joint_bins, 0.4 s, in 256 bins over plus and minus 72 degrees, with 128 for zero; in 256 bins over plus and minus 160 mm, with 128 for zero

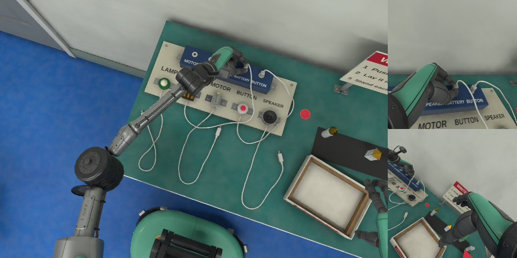R joints 111 104 -67 136 -93 62 -152, 436 -313 295, 34 6 -94, 92 16 34, 96, tips 15 -12 123, 21 106 124, 4 106 125, -13 107 122, -28 104 102. L joints 79 20 -65 55 67 -33 54, 764 26 73, 16 -70 -69, -98 -17 -5, 0, tips 16 -38 123, 16 -58 125, 6 -45 63, -10 -43 56, -22 -42 51. Torso joints 186. Base. Camera 366 48 994, 17 7 -98, 31 -95 -1

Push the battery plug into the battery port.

128 128 128 128 128 128 128 255 128 128 128 128 128 128 128 128 128 128 128 128 128 128 128 127 127 128 126 128 130 127 0 128 128 128 128 128 128 128 128 128 128 128 128 128 128 128 128 128 128 128
